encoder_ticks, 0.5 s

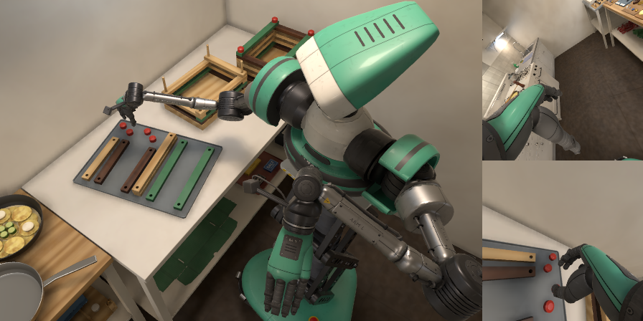R joints -3 41 41 85 3 -85 52, 281 -735 126, -2 -2 -100, -3 -100 2, 40, tips 15 19 124, 23 74 126, 7 75 126, -10 40 66, -22 39 60. L joints 107 53 -71 121 75 -115 87, 409 198 451, 0 1 -100, -87 -50 0, 96, tips 15 12 123, 21 -106 124, 4 -106 125, -13 -107 122, -28 -104 102. Torso joints 388. Base. Camera 674 420 1244, -40 -49 -77, -76 65 -3
2012,2513,2514,3010,2083,1076,2640,40,15,19,124,23,74,126,7,75,126,-10,40,66,-22,39,60,3260,2656,1238,3422,2902,737,3035,96,15,12,123,21,-106,124,4,-106,125,-13,-107,122,-28,-104,102,388,0,0,2048

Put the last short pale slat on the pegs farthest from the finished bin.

2274,2555,2269,2706,2144,1304,2497,40,15,19,124,23,74,126,7,75,126,-10,40,66,-21,39,60,3260,2656,1239,3421,2902,736,3034,96,15,12,123,21,-106,124,4,-106,125,-13,-107,122,-28,-104,102,388,0,0,2048
